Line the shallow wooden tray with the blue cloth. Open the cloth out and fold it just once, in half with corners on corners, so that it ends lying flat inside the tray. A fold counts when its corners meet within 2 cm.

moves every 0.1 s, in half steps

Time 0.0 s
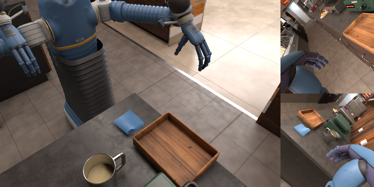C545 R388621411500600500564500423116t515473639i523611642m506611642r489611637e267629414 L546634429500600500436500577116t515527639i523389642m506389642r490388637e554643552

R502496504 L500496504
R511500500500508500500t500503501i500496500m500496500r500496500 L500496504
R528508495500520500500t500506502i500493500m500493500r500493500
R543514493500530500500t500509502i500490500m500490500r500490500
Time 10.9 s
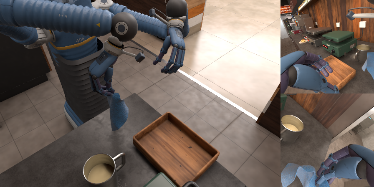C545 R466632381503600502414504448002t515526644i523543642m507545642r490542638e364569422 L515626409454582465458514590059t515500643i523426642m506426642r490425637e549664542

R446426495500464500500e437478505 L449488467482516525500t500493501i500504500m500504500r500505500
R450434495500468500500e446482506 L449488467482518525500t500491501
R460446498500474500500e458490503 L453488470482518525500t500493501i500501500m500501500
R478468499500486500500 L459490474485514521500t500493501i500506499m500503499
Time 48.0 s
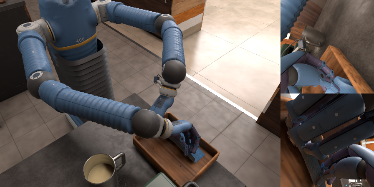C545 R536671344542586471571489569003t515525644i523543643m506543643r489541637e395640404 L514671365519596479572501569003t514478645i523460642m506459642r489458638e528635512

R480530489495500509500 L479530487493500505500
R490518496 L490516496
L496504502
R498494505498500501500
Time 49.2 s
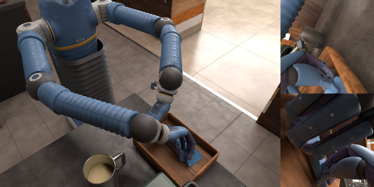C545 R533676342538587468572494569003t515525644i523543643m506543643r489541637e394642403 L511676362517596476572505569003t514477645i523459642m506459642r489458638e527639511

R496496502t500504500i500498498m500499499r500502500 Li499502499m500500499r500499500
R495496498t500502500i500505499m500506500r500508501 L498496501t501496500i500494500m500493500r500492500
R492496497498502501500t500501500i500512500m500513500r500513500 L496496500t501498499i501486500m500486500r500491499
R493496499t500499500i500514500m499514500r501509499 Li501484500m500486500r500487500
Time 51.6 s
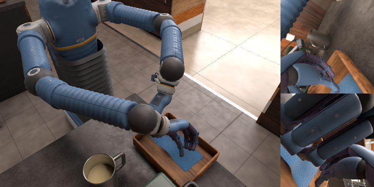C545 R533665341538587467572495569018t515525644i523558642m506558642r489559638e395636404 L512665363517596476572505569019t515475644i523441642m506441642r489441637e526633511

R491480499 L504482509
R478452490e515478509 L512460519
R461426484 L522440526500500500500
R449418483 L529432531502500499500
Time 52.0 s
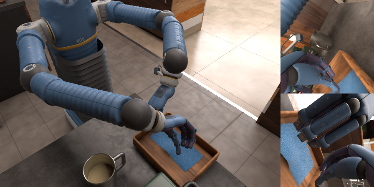C545 R527655338538587467572495569018t515525644i523558642m506558642r489559638e392631404 L515657366517596476572505569019t515475644i523441642m506441642r489441637e528630513

R437424479501500502500 L534438533504500500500
R430432478502500504500 L542444532506500499500e496478500
R429440480502500504500 L546452531506500499500e494474502
R435450486503500503500 L540458528506500498500e493482494
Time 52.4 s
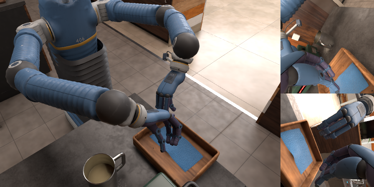C545 R513642333536588468572495569018t515525644i523558642m506558642r489559638e383625401 L524647372517596480572501569019t515475644i523441642m506441642r489441637e529624516

R456460493 L526468521504500498500e492492491
R480488500 L512490512
hold
hold
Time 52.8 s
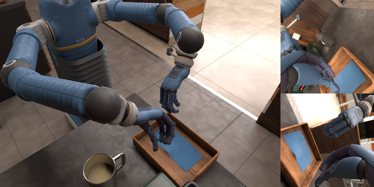C545 R509639332536588469572495569018t515525644i523558642m506558642r489559638e380623400 L526644374518597481572500569019t515475644i523441642m506441642r489441637e529622517

R501494506
R498494505
hold
hold
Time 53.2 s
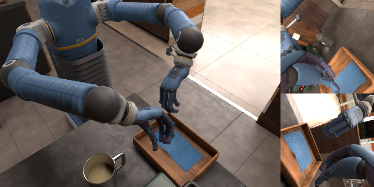C545 R508639332536588469572495569018t515525644i523558642m506558642r489559638e380623400 L526644374518597481572500569019t515475644i523441642m506441642r489441637e529622517

hold
hold
hold
hold
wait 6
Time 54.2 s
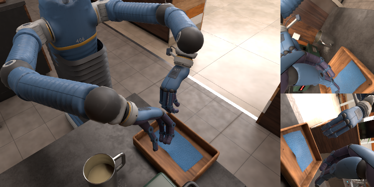C545 R509639332536588469572495569018t515525644i523558642m506558642r489559638e380623400 L526644374518597481572500569019t515475644i523441642m506441642r489441637e529622517

done
